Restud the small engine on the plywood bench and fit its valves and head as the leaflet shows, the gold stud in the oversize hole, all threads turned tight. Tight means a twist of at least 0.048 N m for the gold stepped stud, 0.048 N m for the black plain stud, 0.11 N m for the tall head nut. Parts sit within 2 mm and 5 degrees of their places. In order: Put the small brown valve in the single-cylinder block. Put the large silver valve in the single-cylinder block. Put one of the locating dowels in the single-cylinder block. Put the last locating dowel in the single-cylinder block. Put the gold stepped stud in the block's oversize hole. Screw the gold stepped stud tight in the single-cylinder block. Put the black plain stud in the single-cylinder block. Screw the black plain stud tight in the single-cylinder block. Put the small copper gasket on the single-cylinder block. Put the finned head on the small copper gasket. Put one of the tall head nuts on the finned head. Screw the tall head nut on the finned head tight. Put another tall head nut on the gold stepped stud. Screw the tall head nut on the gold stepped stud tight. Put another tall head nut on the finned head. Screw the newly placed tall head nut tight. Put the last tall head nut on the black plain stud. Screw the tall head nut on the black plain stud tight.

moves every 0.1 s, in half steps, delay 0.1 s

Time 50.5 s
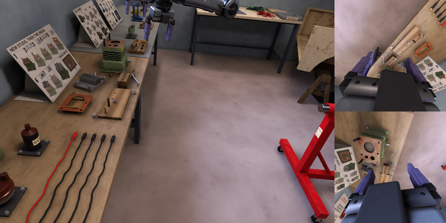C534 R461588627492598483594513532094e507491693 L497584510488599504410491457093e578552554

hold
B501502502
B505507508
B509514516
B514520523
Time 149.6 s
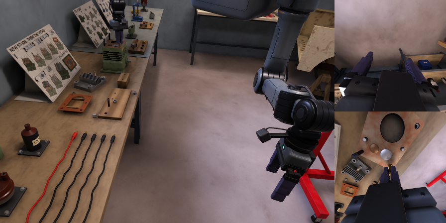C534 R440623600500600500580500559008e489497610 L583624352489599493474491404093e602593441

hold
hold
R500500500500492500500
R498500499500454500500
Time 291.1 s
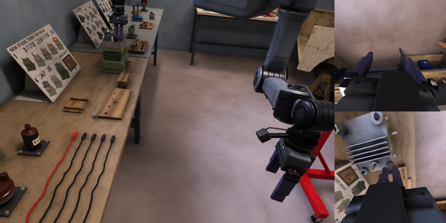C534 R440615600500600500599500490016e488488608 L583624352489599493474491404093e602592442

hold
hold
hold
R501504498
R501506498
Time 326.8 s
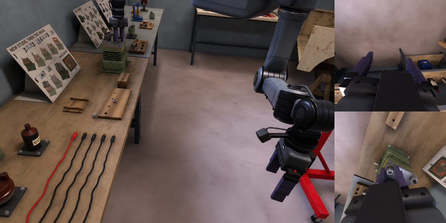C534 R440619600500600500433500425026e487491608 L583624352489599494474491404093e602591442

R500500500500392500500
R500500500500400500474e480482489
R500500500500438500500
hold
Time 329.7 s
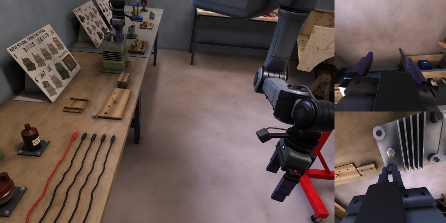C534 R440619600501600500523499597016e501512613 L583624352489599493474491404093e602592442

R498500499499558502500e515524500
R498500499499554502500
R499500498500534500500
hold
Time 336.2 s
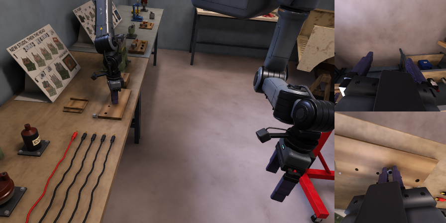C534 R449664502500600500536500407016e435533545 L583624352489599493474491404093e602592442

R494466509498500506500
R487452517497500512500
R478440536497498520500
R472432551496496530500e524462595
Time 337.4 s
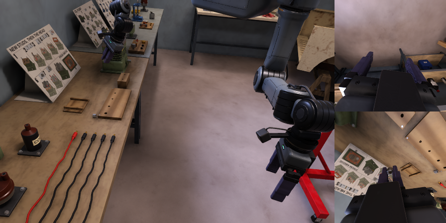C534 R429623544452588509566542438016e461506596 L582624352488599494474491404093e602591442

R466450605538460496500
R466452605539462494500
R468456605536464491500
R469462608530468487500
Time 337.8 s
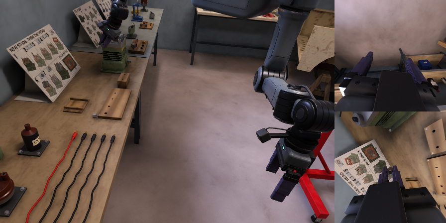C534 R422612568453586519582551474016e475494603 L583624352489599494474491404093e602591442

R472468604521476483500
R476476597510484478500e535472509
R481488588498490470500e521484506
R488498576487496463500e501492498
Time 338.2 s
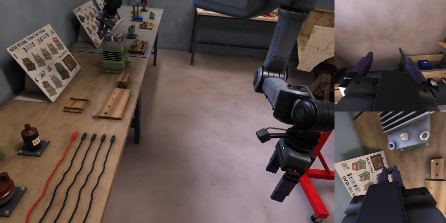C534 R416607590466592520593537491016e482488605 L583624352489599494474491404093e602592442

R495508559482500460500e481504493
R501520542477500461500
R505528526480500468500
R506528516484500475500
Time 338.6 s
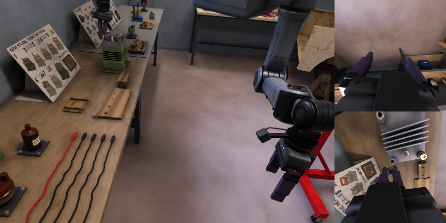C534 R416611600493600505599508488016e475490603 L582624352489599494474491404093e602592442

R504524507490500485500
R503518503495500495500
R502510501
hold
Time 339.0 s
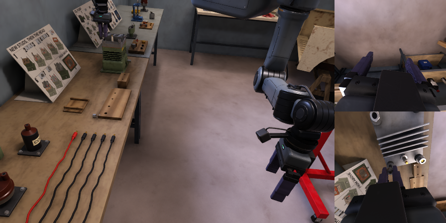C534 R417615601500600500599500488016e471493601 L583624352489599494474491404093e602592442

hold
hold
R500504500
R500506500499500498500
R500508500
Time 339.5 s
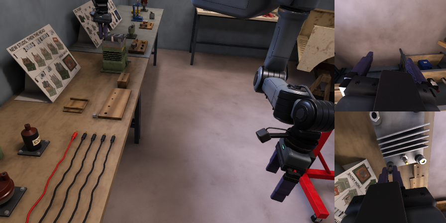C534 R417616601500600500599500488016e471494601 L583624352489599494474491404093e602592442

R500510500500500500500
R500510500
R500508500
R498506499
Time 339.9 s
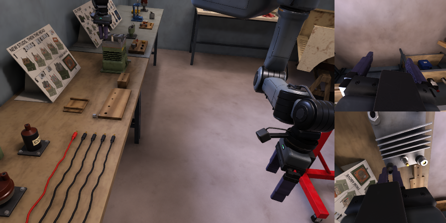C534 R417618601500600500599500488016e470494601 L583624352489599493474491404093e602592442

R500500500
hold
hold
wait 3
R498500499500548500500
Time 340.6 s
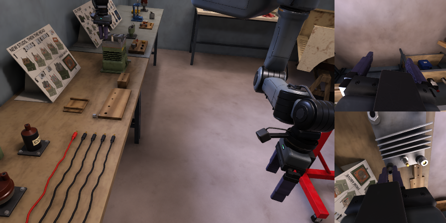C534 R417618601500600500599500488016e470494601 L583624352489599493474491404093e602592442

R498500499500598500500
R498500499500612500500e515520512
R498500499500612500500
R498500499500612500500
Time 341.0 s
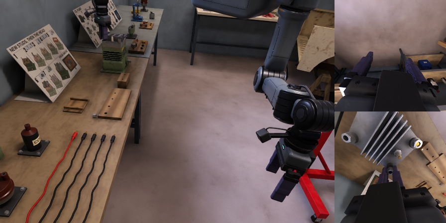C534 R417618601500600500560500420016e472498603 L583624352489599494474491404093e602591442

R498500499500612500500e514518510
R498500499500614500500
R498500499500614500500
R498500499500612500500e516524510
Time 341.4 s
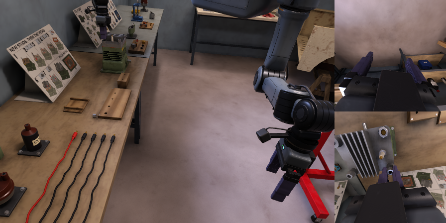C534 R417618602500600500476500403016e475501604 L583624352489599494474491404093e602591442

R498500499500612500500
R499500498500612500500
R499500498499612502500e516528510
R499500498500612500500
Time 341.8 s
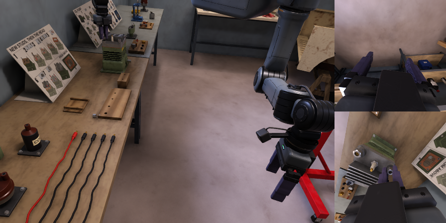C534 R417618602500600500410500456016e479507606 L583624352489599493474491404093e602592442

R499500498500612500500
R499500498499614502500e513526506
R499500498500614500500e514534504
R499500498500612500500
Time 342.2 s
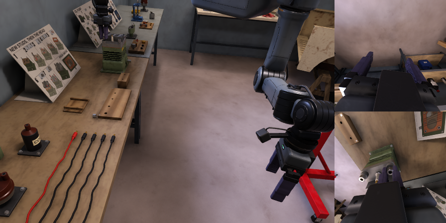C534 R417618602500600501409500541016e481513607 L583624352489599494474491404093e602592442

R499500498499612502500
R499500498499612502500e512532501
R499500498500612500500e504520499
R499500498500612500500
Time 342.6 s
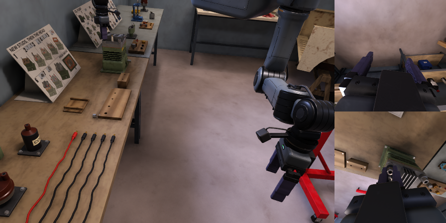C534 R417618602500600501472500596016e483519607 L583624352489599493474491404093e602592442

R499500498499612502500e502504501
R499500498499614502500
R499500498500614500500e498498499
R499500498500612500500
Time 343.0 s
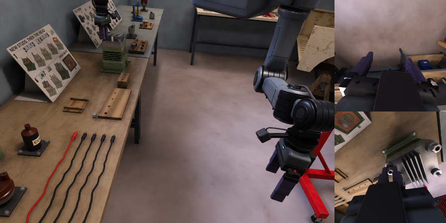C534 R417618601501600500556499583016e483520607 L583624352489599494474491404093e602592442

R498500499500604500510
R498500499500564500500
R498500499500522500500
hold
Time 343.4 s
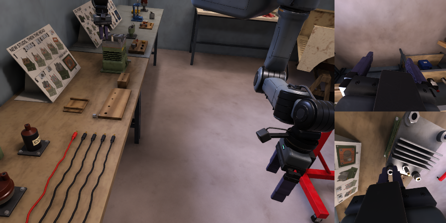C534 R417618601501600500589499545026e484522607 L583624352489599493474491404093e602592442

R500500500500492500500
R502500501500450500500
R500500500500408500500e496478501
R500500500500392500500
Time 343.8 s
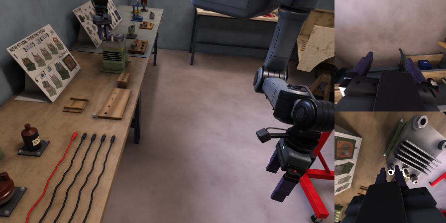C534 R417618601501600500567499574026e483519607 L583624352489599494474491404093e602592442

R502500501500388500500
R499500502500386500500e496474499
R498498499500388500500
R500500500500388500500
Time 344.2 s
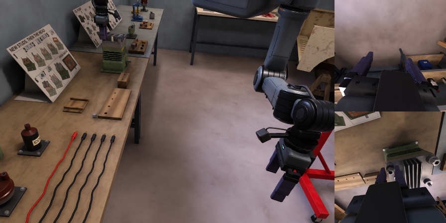C534 R417618601500600501487499599026e481513607 L583624352489599494474491404093e602591442

R500500500500388500500
R500500500500388500500e490478497
R500500500500388500500
R500500500500388500500
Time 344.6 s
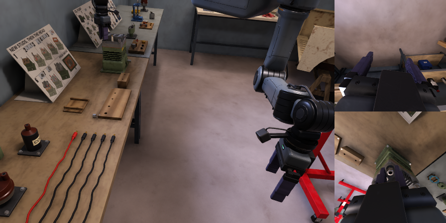C534 R417618601500600501415500553026e478507606 L583624352489599493474491404093e602591442

R500500500500388500500e491480495
R498500499500388500500
R500500500500388500500
R500498500500388500500
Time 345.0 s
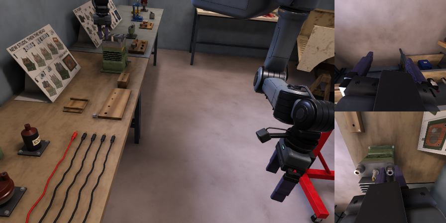C534 R417618601500600500405500469026e475501604 L583624352489599493474491404093e602592442

R500500500500388500500e489482493
R500500500500388500500
R500500500498388499500
R500500500500388500500e488482491
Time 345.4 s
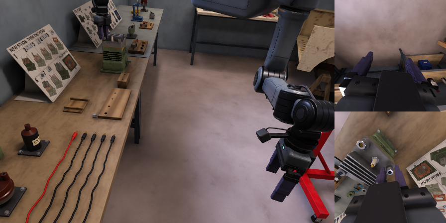C534 R417618601500600500462500407026e472497602 L583624352489599494474491404093e602592442

R500500500500388500500
R500500500500388500500
R500500500500388500500e488488491
R500500500500388500500
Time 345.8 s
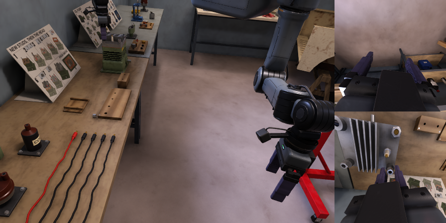C534 R417618601500600500547500412026e469494600 L582624352489599493474491404093e602592442

R500500500500396500474
R500500500500436500500
R500500500498478499500
hold
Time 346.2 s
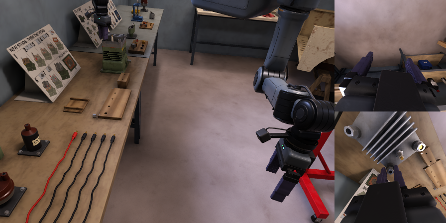C534 R417618601500600499584499446017e467491598 L583624352489599493474491404093e602592442

hold
hold
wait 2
R500500500500548500500e510510509
R500500500500596500500
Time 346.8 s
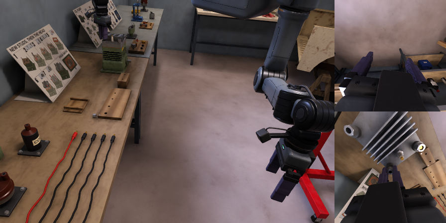C534 R417618601500600499574499433016e468492599 L582624352489599493474491404093e602592442

R502500501500610500500
R502500501500610500500
R502500501500610500500e515518512
R502500499500612500500
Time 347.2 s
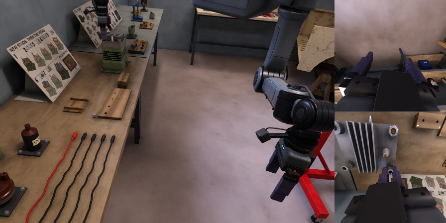C534 R416618602500600499499499400016e471496601 L582624352489599493474491404093e602592442

R502500499500612500500
R502500499500610500500e514518510
R501500496500610500500
R501500496500612500500
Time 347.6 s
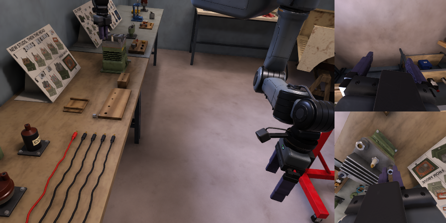C534 R417618602499600500423500436016e474499604 L582624352489599494474491404093e602592442

R501500496498612499500e516526510
R501500496498610499500
R499500496500610500500
R499500496500610500500
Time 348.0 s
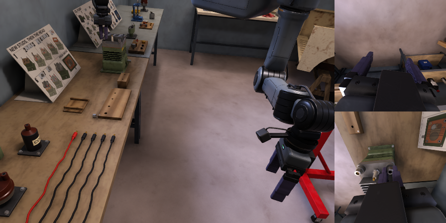C534 R417618602500600501401500517016e477504605 L583624352489599494474491404093e602592442

R497500495498610501500e513524507
R497500495498610501500
R497500495500612500500e514530504
R497500497499610502500
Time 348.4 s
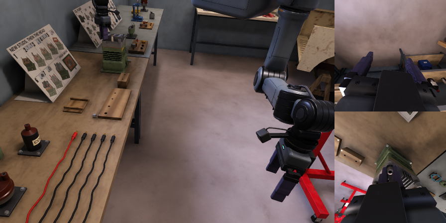C534 R417618602501600501449499586016e479510607 L583624352489599493474491404093e602592442

R495500497499610502500
R495500497499612502500e508530502
R494500498499612502500
R496500499499610502500e512532501
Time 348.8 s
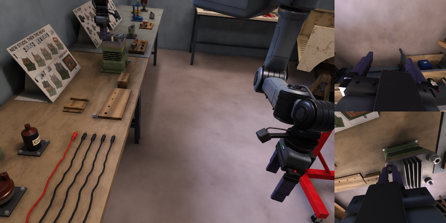C534 R417618601501600500532499595016e482516607 L583624352489599494474491404093e602592442

R496500499501610502500
R496500501499604502510
R496500501499564502500
R496500501502520501500
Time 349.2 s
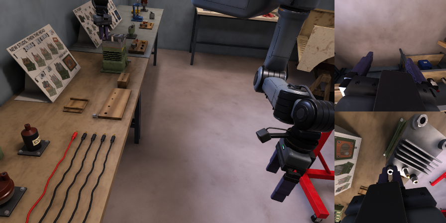C534 R417618601501600500585499552020e483521607 L583624352489599493474491404093e602591442

hold
R500500500500492500500
R502500501500452500500e499492502
R500498500499408502500
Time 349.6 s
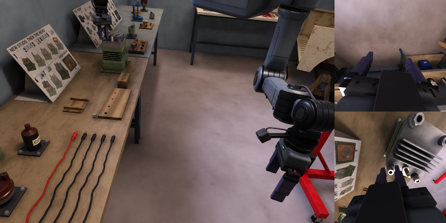C534 R417618601501600500577499564026e483520607 L583624352489599493474491404093e602592442

R498498499500390500500e494474500
R500500500500388500500
R500500500500388500500
R500500500500386500500e486474498
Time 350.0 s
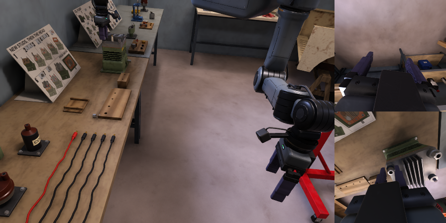C534 R417618601500600501501499600026e481513607 L583624352489599494474491404093e602592442

R498500499500388500500
R500500500500388500500
R500500500500388500500e491478495
R500500500500388500500
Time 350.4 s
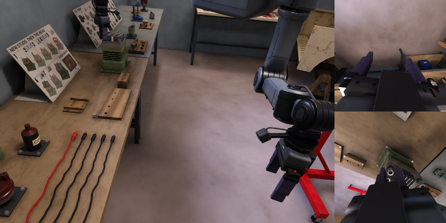C534 R417618601500600500424499565026e478508606 L582624352489599493474491404093e602592442

R500500500500388500500
R500500500500388500500e487480493
R500500500500388500500
R500500500500388500500
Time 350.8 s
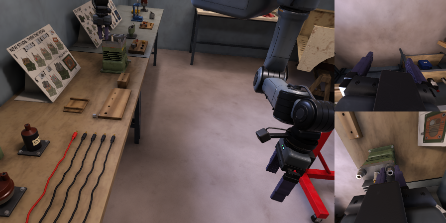C534 R417618601500600500401500484026e476503605 L583624352489599494474491404093e602592442

R500500500500386500500
R500500500500388500500e489482493
R502500501500388500500
R500500500500388500500
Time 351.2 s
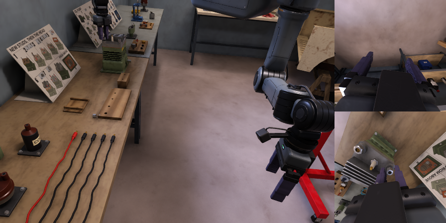C534 R417618601500600500449500414026e472498603 L583624352489599494474491404093e602591442

R500500500500388500500e488484491
R500498500500388500500
R500500500500388500500
R500500500498388499500e490486491
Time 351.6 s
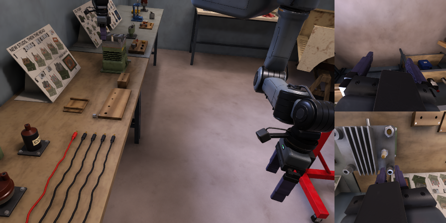C534 R417618601500600500533500406026e469494600 L583624352489599494474491404093e602592442

R500500500498388499500
R499500502499396502474
R500500500500436500500
R500500500500478500500
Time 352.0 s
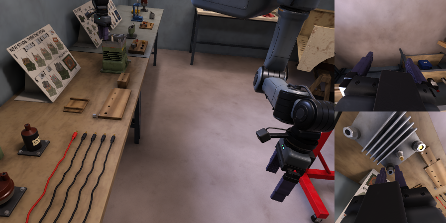C534 R417618601501600500587499450026e467491598 L583624352489599493474491404093e602592442

R500500500
hold
hold
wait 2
R500500500500550500500e510510509
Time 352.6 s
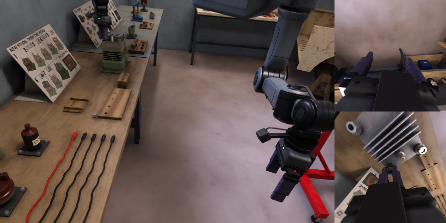C534 R417618601500600500587500451016e467491598 L583624352489599493474491404093e602592442

R500500500500600500500
R500500500500614500500
R500500500500614500500e515514512
R500500500500614500500
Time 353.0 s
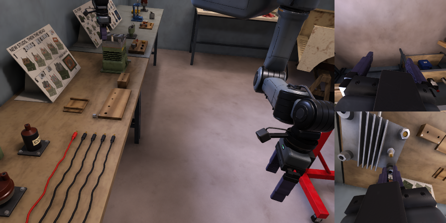C534 R417618601500600500524500403016e470495601 L582624352489599493474491404093e602592442

R501500498500614500500
R501500498500614500500e517520513
R501500498500614500500
R501500498500614500500
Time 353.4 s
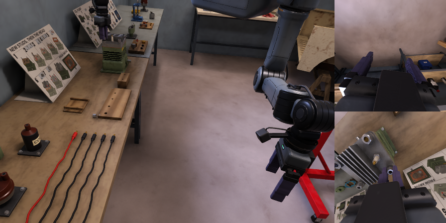C534 R417618602499600500440500420016e473499603 L583624352489599494474491404093e602592442

R501500496500616500500
R501500496500616500500e516524510
R499500496498614499500
R499500496498614499500
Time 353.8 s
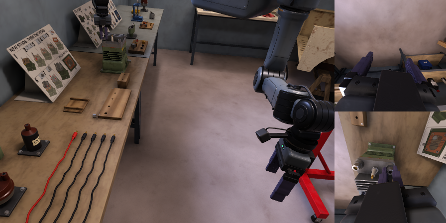C534 R417618602500600500400500497016e476503605 L583624352489599494474491404093e602592442

R499500496500614500500e513526507
R499500496499614502500
R497500495499614502500
R497500497500614500500e512530503
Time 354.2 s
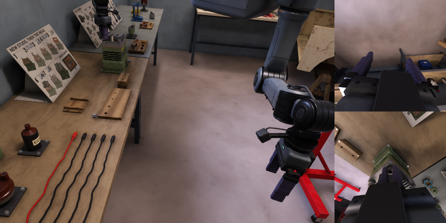C534 R417618602500600501435499576016e479508606 L583624352489599493474491404093e602592442

R497500497499614502500
R497500497499616502500
R497500497499616502500
R496500499499614502500e514534502
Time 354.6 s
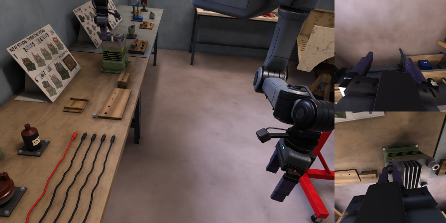C534 R417618601501600501518499598016e481515607 L583624352489599494474491404093e602592442

R496500499500614500500
R496500499499614502500
R496500499499606502510
R498500499500566500500e504518499
